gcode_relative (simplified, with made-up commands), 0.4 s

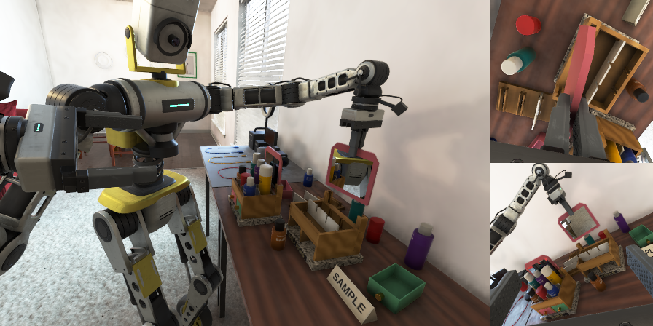R 308 -278 379, 47 88 -10, 79 -47 -39, 110. L 555 226 299, 0 1 -100, -54 -84 0, 6. Base. Camera 599 -487 473, -46 83 -33, 86 50 5

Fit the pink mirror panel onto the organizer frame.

T2 G91 G1 X1.4 Y-5.5 Z-15.0 A0.0 B0.1 C-10.3 S0.2
